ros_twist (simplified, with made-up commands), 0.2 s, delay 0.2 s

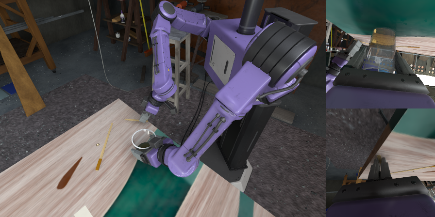R 481 68 802, 45 -13 -88, 28 96 0, 8. L 492 245 839, 50 -71 -50, 82 57 0, 79. Camera 488 658 1398, -12 -73 -68, -98 17 -1

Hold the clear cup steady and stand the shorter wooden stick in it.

right_twist: {linear: {x: -0.001, y: -0.001, z: 0.053}, angular: {x: 0.00, y: 0.00, z: 0.00}}
right_gripper: {position: 0.000}
left_twist: {linear: {x: 0.000, y: 0.000, z: 0.000}, angular: {x: 0.00, y: 0.00, z: 0.00}}
left_gripper: {position: 0.077}
